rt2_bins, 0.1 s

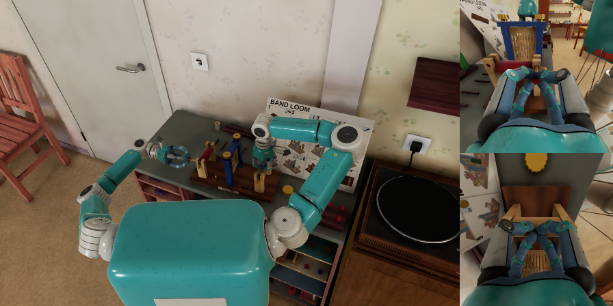R 430 -223 124, 2 0 -100, -40 91 -1, 9, tips 0 -14 120, 10 0 117, 0 8 116, -7 0 116. L 493 87 118, -31 -95 -2, -68 20 71, 9, tips 0 11 121, 11 0 122, 0 -12 122, -11 0 122. Base. Camera -452 -182 1125, 69 7 -72, 1 -100 -8

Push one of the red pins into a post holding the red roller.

0 128 128 128 128 128 128 210 128 128 128 128 128 128 128 128 128 126 128 128 126 124 128 128 128 128 255 128 128 128 128 128 128 128 128 128 128 128 128 128 128 128
